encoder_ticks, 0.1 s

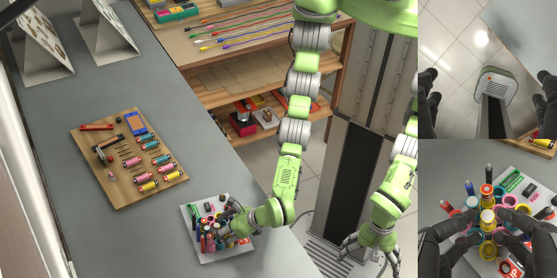R joints -25 27 27 43 3 -130 -128, 609 -139 79, 15 -68 -72, -98 -21 0, 26, tips 18 -21 146, 18 21 147, -18 17 145, -18 -17 145. L joints 11 -16 90 42 113 157 -150, 491 275 160, 0 0 -100, 31 -95 0, 126, tips 18 74 147, 18 -74 147, -18 -74 147, -18 74 147. Torso joints 809. Base. Camera 1392 463 1415, -55 -46 -70, -63 78 -1
1764,2355,2350,2537,2082,568,593,26,18,-21,146,18,21,147,-18,17,145,-18,-17,145,2169,1865,3073,2525,3330,3829,340,126,18,74,147,18,-74,147,-18,-74,147,-18,74,147,809,0,0,2048

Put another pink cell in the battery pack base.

1766,2336,2386,2560,2100,530,600,27,18,-21,146,18,21,147,-18,20,146,-18,-20,147,2169,1865,3074,2525,3330,3829,340,126,18,74,147,18,-74,147,-18,-74,147,-18,74,147,809,0,0,2048
